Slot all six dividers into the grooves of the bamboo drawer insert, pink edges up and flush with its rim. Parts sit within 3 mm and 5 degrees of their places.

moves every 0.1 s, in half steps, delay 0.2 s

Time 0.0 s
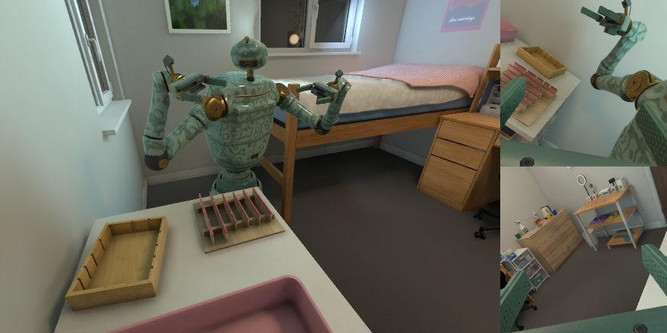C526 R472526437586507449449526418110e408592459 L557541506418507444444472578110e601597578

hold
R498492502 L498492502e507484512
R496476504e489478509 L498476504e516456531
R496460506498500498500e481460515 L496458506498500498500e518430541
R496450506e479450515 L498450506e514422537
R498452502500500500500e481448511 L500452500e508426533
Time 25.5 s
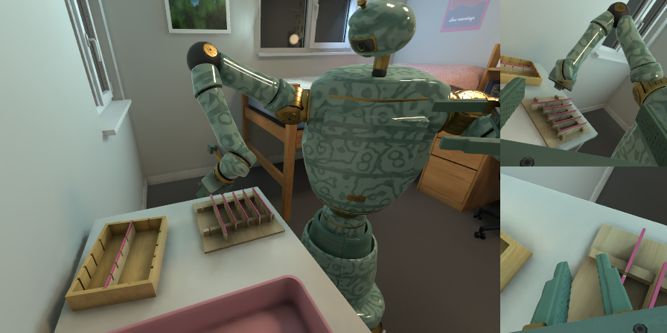C526 R464603418448571548567500574026e469505426 L580528353410507544540472587110e678573353

R554502537500560498500e500502496
R548506531500552500500e502502492
R535514522500538500500
R521518513500524500500
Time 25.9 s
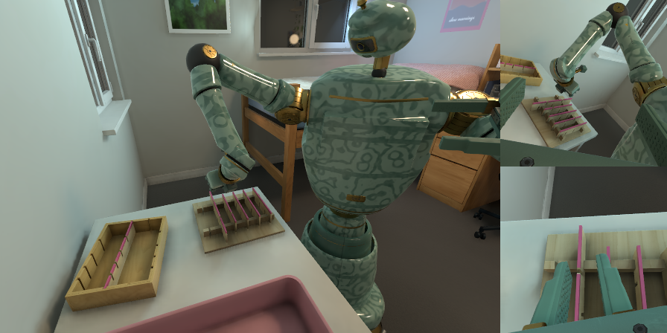C526 R474604425470571564591501542026e469505426 L580528353410507544540472587110e678573353

R510510507500512498500
hold
hold
hold
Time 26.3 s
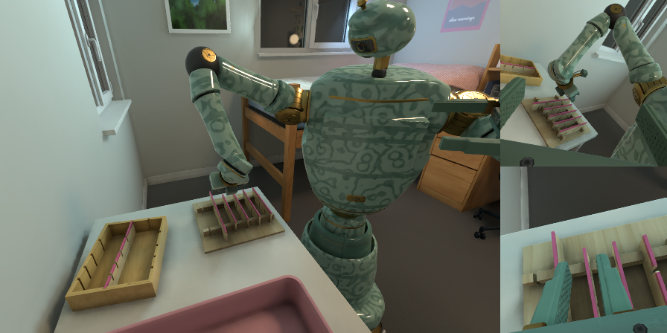C526 R476606426476571566594500535026e469507425 L580528353410507544540472587110e678573353

R500524500
R500546498500498502500
R498556498
R500552500
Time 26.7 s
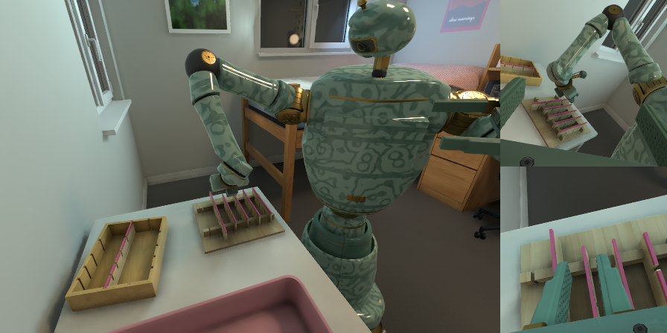C526 R476611426475571566594500535026e468511422 L580528353410507544540472587110e678573353

R500540502
R500528500
R500514500
hold
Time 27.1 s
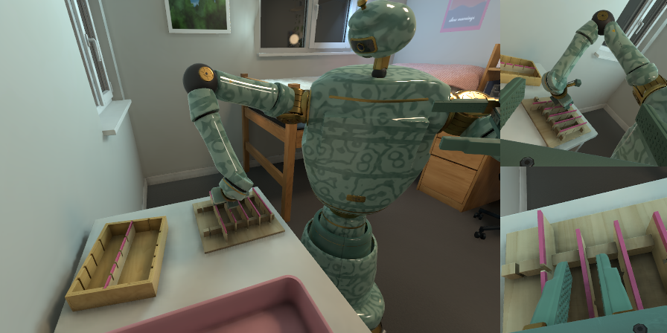C526 R476620426474570566593500536026e467518417 L580528353410507544540472587110e678573353

hold
R502500502500500500474
hold
hold
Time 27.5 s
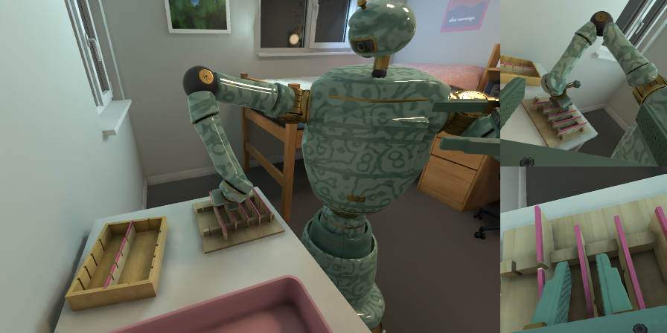C526 R476621426474570566593500536012e467519417 L580528353410507544540472587110e678573353

R500498500
hold
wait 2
R500484500
R500468500
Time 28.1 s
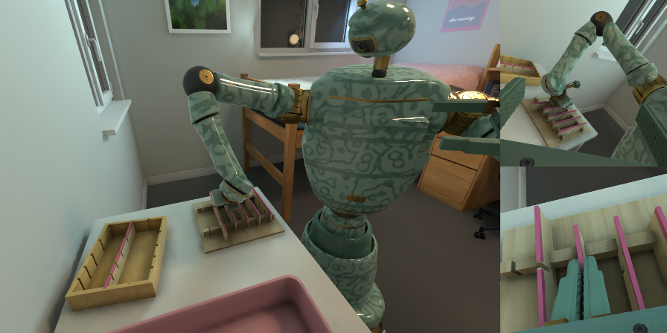C526 R476620426474570566593500536003e467519417 L580528353410507544540472587110e678573353

R500452502e500468526
R498442500500500500500
R489438489500494500500
R474442474502486500500
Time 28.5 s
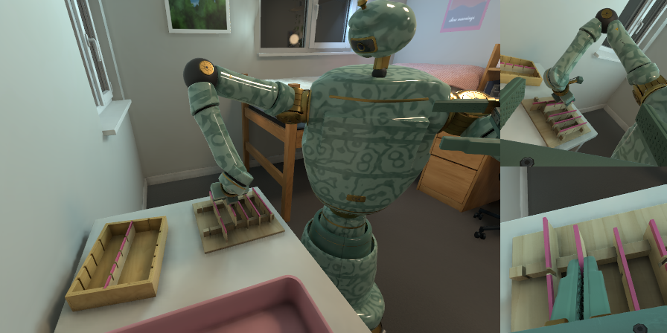C526 R476611425475571566593500536003e467511422 L580528353410507544540472587110e678573353

R449460447502472500500
R425482423500458500500
R413496411498450500500e494518492
R412500406498450502500e491526491
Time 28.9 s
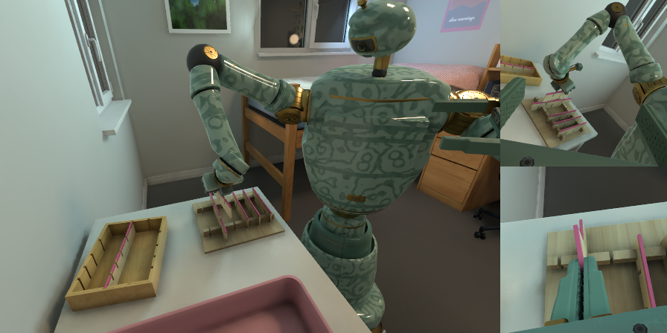C526 R463602412460571558582499557003e470506423 L580528353410507544540472587110e678573353

R414502407498450502500e488530493
R414502407498448502500e486532499
R414502405498448502500
R414502405498448500500
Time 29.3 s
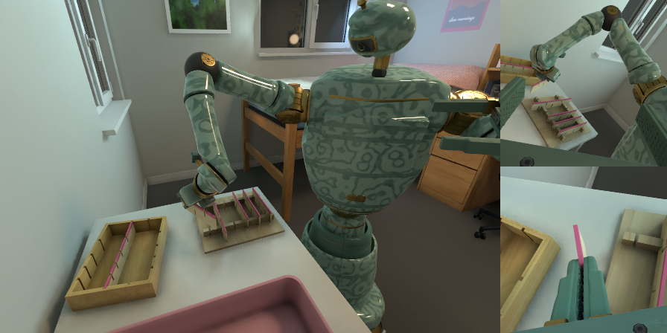C526 R447603395444571543561500580003e467512422 L580528353410507544540472587110e678573353

R416502403498448500500
R416502403498448502500
R418502405498448502500
R418502403496448500500
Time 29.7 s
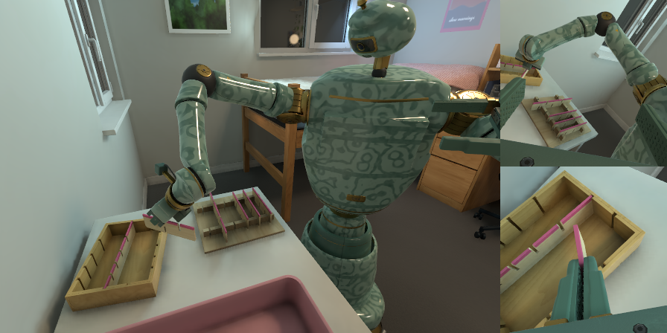C526 R427603372431571517524499597003e465519421 L580528353410507544540472587110e678573353

R420506403496448500500
R424510407498450500500
R442516430498462502500
R465518456498474502500
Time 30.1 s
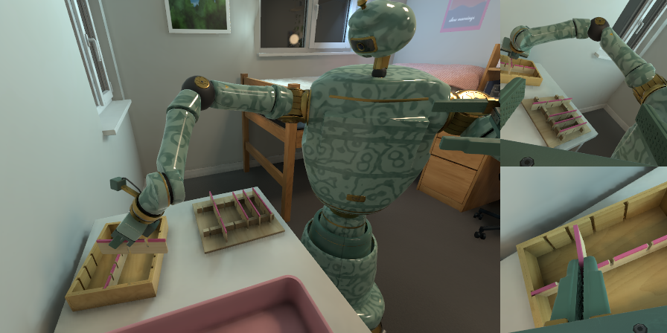C526 R412604355430571495493499600003e465527417 L580528353410507544540472587110e678573353

R485514479
R496506494498496500500
hold
hold
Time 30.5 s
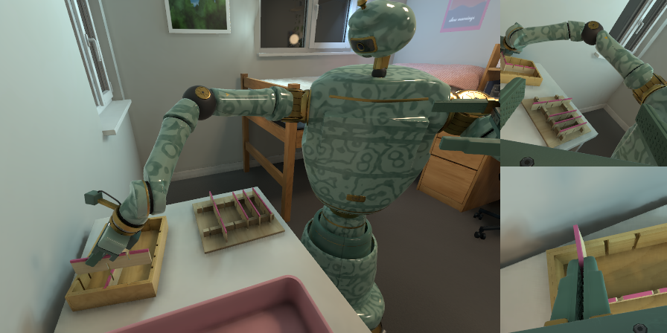C526 R407607349430570487481500598003e466531415 L580528353410507544540472587110e678573353

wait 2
R500500500
R500504496500498500500
R500508494
R500508496
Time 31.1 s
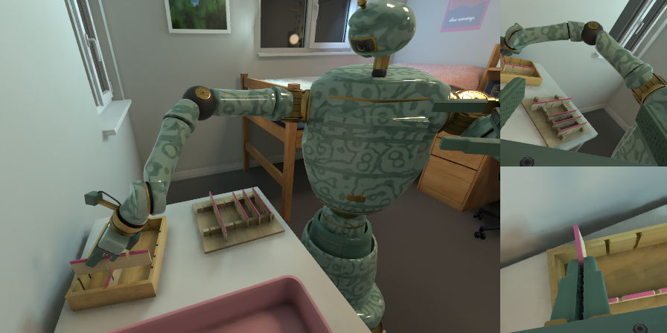C526 R407608348430571486481500598003e466531414 L580528353410507544540472587110e678573353

R502508498
R502510500
R500512502
R500510502
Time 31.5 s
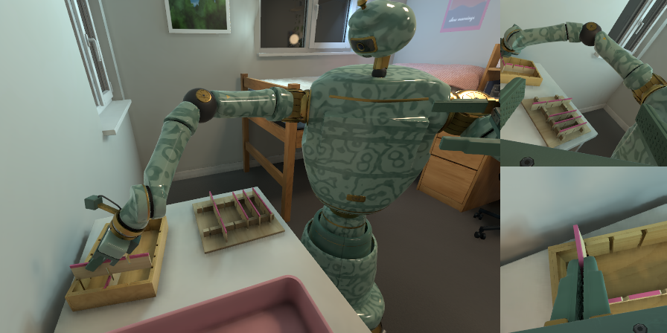C526 R407610348431571486480500598003e466532413 L580528353410507544540472587110e678573353

R500510502
R500510500
R500510500
R500510502
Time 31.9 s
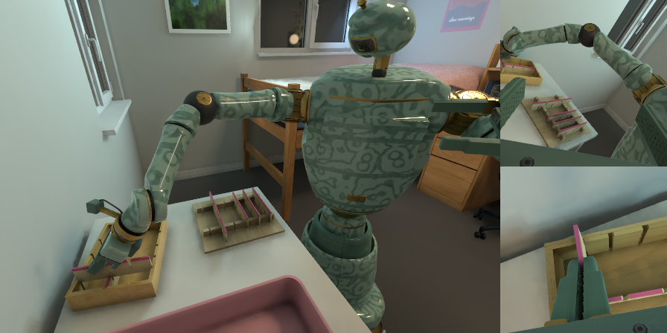C526 R407612348431571486480500598003e467534412 L580528353410507544540472587110e678573353

R500510502
R500510500
R502510500
R502510502
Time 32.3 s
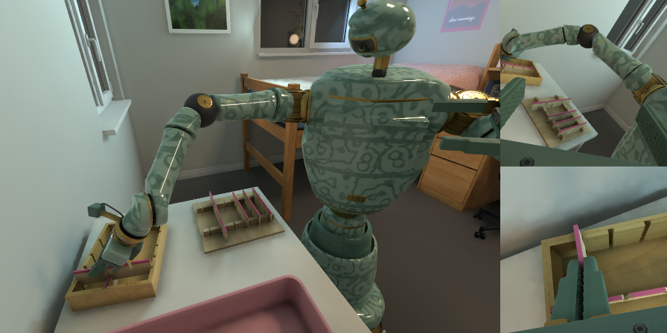C526 R407615348430571486480500598003e467535411 L580528353410507544540472587110e678573353

R500512502e507500490
R500510502e509498485
R500510502e509498485
R502510502e509498485
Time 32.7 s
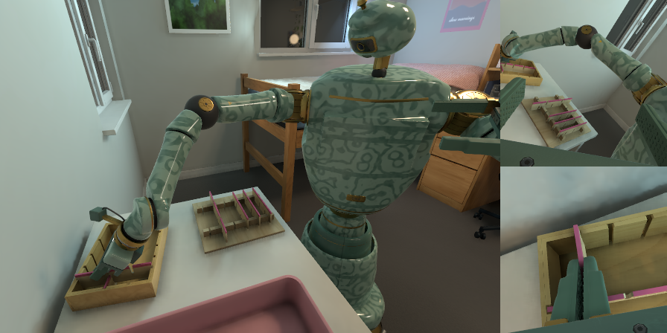C526 R407618348430570486480500598003e468536409 L580528353410507544540472587110e678573353

R500512502e511498485
R500510500e511500485
R500510502e513500481
R502512502e515498479
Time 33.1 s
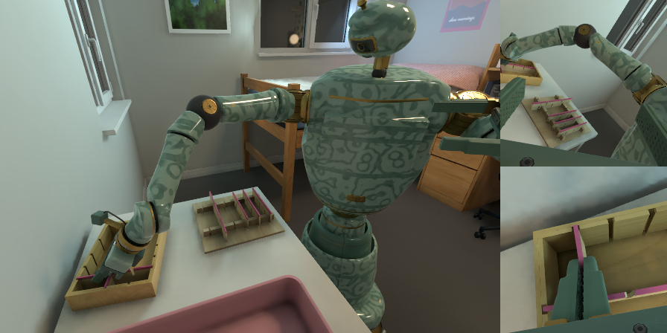C526 R407620348430570486480500598003e470535406 L580528353410507544540472587110e678573353

R500514502e517498477
R500514502e513500483
R498502500e494504508
R500502502
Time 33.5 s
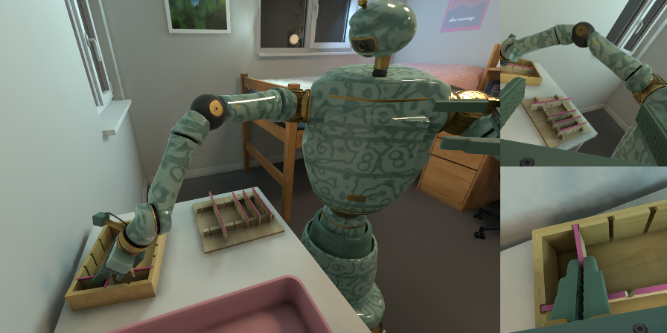C526 R407620347430570486480500598003e474534402 L581528353410507544541472587110e678573353

hold
hold
hold
hold
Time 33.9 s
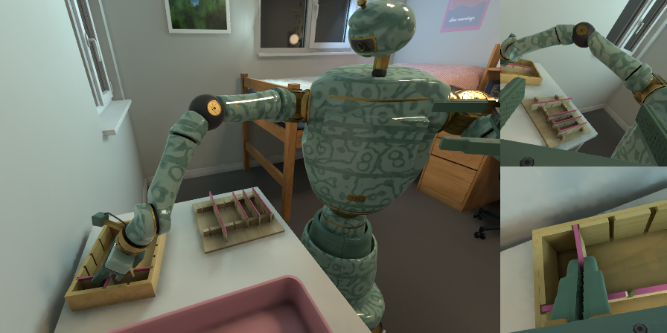C526 R407620347430570486480500598003e472535403 L580528353410507544540472587110e678573353

R502502502500500498523
hold
hold
hold
R500490502
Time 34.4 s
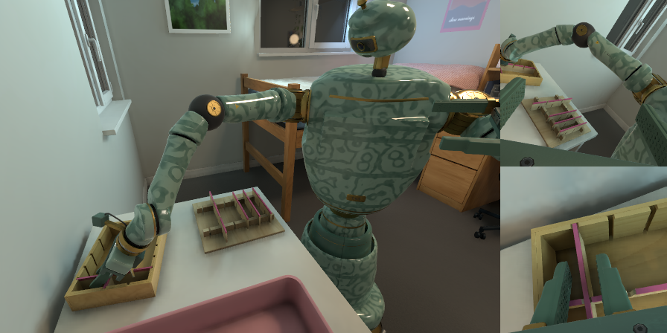C526 R407621347430570486480500598026e472535404 L580528353410507544540472587110e678573353

R500470502
R504450504500498500500
R513434513500494500500
R526426528500484502500
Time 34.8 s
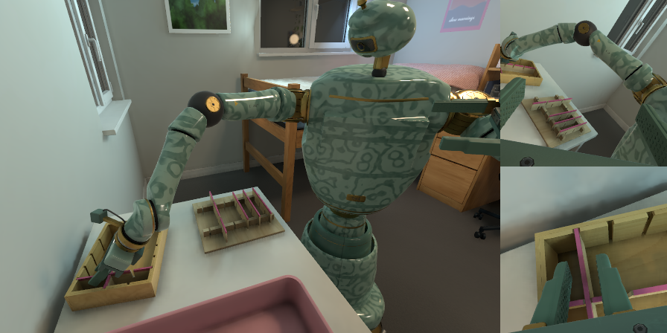C526 R407615348431570485480500598026e471530406 L580528353410507544540472587110e678573353

R547426547500470502500
R566430564500460502500
R578436571498454502500
R582444571498452502500
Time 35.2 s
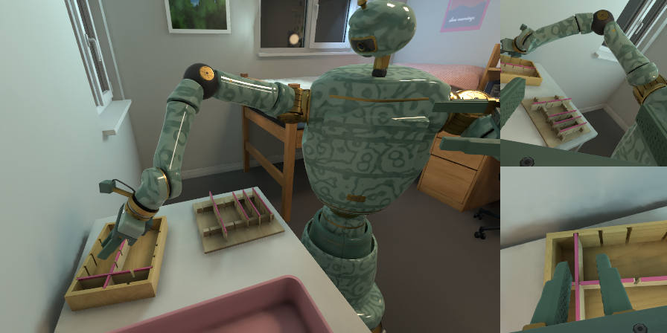C526 R417600357434569472461500592026e466513425 L580528353411507544541472587110e678573353

R584452571498452502500e502460634
R584458571498452502500e521454619
R585462577498450502500e533456620
R587470583496448502500e543464621
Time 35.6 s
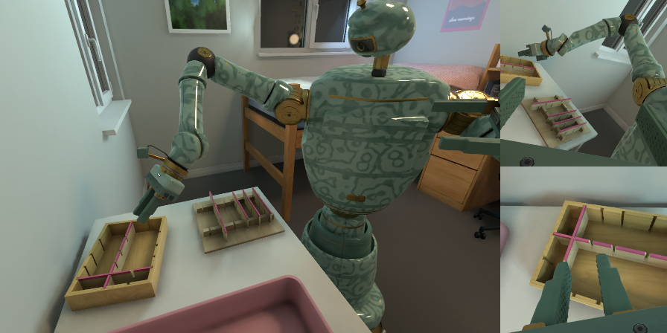C526 R436588374449567447428500569026e465504455 L580528353410507544541472587110e678573353

R589482590496446502500e549476623
R589494592498444502500e554498628
R588506594498444500500e556520630
R586518593496444500500e560540626
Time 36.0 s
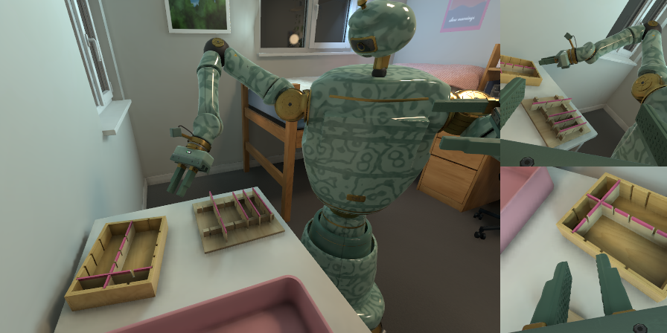C526 R452585390469565431409500541026e475500482 L580528353411507544541472587110e678573353

R585528591496446500500e563554614
R585540591498448500500e564556596
R589542586498450500500
R593544582498452500500
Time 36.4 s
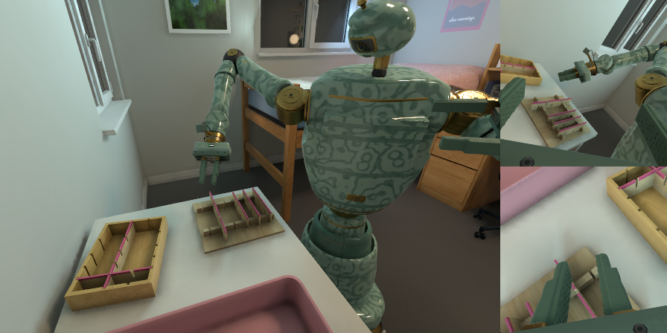C526 R471591410498563422400500503026e488511506 L580528353411507544541472587110e678573353

R596550576498456498500
R588552565498462498500
R565546544500472498500
R540534527502484498500
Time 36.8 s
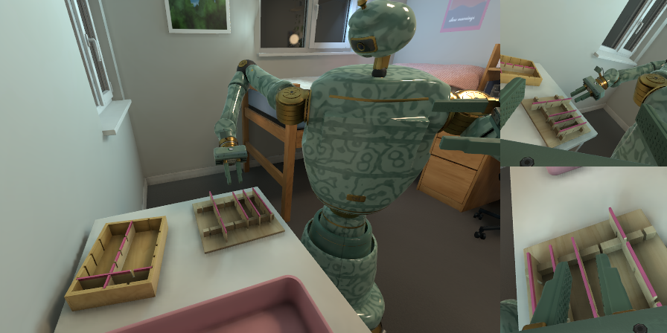C526 R490601425522561424404500472026e498519517 L580528353410507544541472587110e678573353

R519518513
R506504506502498500500
hold
hold
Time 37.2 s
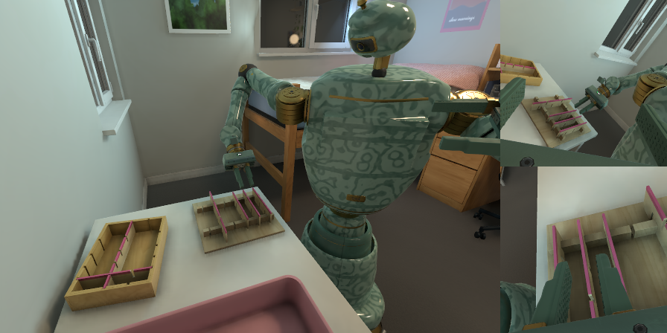C526 R496605428528561426406500465026e498521517 L580528353410507544540472587110e678573353

hold
hold
R498502500
hold
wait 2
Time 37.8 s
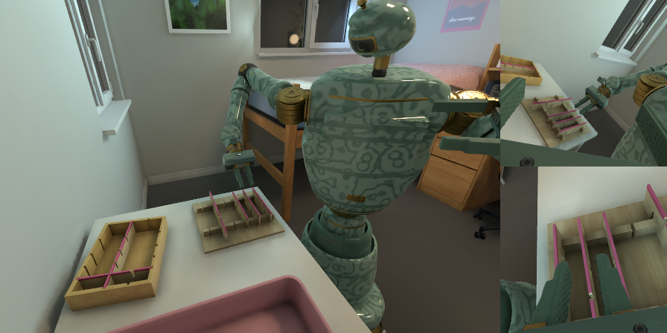C526 R496606428528561426406501465026e498521517 L580528353410507544540472587110e678573353

R502522506
R503546512
R501556510
R500552504
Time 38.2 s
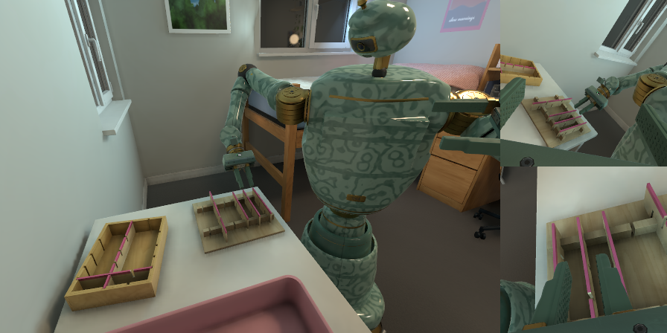C526 R496609429528561426406501465026e497525518 L580528353410507544540472587110e678573353

R500542500
R500528500
R500514502
hold
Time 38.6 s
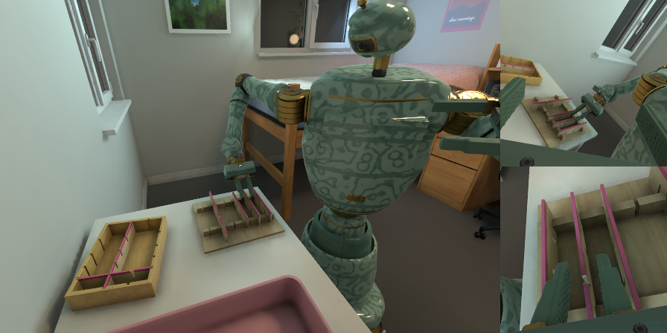C526 R496619430528561426406501465026e494533517 L580528353410507544540472587110e678573353

hold
R500500500500500500474
hold
hold
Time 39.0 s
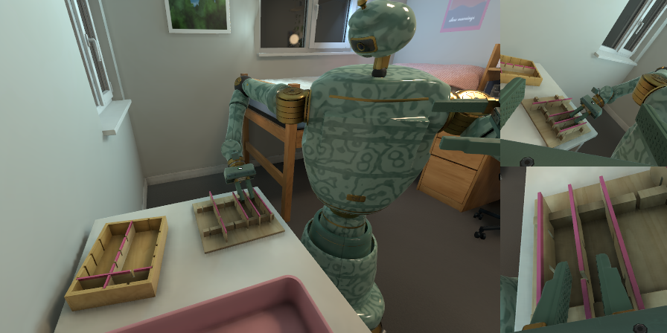C526 R496620430528561426406501465018e494533517 L580528353410507544540472587110e678573353

hold
hold
hold
R500484500
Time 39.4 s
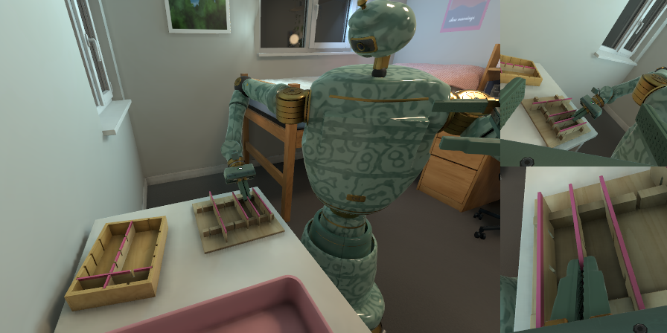C526 R496621430528561426406501465003e494533517 L580528353410507544540472587110e678573353

R500468500
R502452500
R498442500498502500500
R483438491498508500500
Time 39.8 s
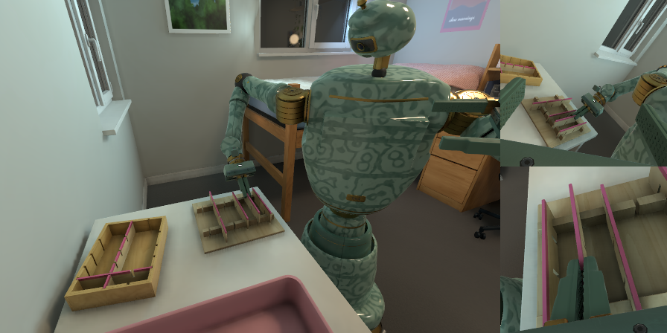C526 R496614430528562426406501465003e495528517 L580528353410507544540472587110e678573353

R461442478498518500500
R429460454500536500500
R402480434500552500500
R394492423500560500500
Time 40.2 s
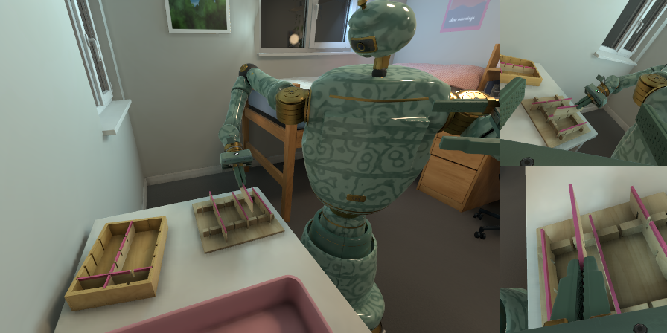C526 R487603425517562423402501478003e497521517 L580528353410507544540472587110e678573353

R397498422500562500500
R403500420500564502500
R411500422500562502500e420528431
R416500427500562502500e424544425
